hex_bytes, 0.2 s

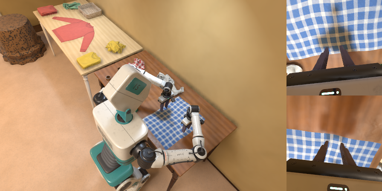R 375 1284 739, -1 100 0, -78 -1 -62, 44. L 218 1284 938, 0 100 -1, -78 -1 -62, 42. Base. Camera 2118, 3 77 64, 100 -3 0

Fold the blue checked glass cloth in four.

7DC7C389F800800800A747F57BA89A800800800AC5800800800
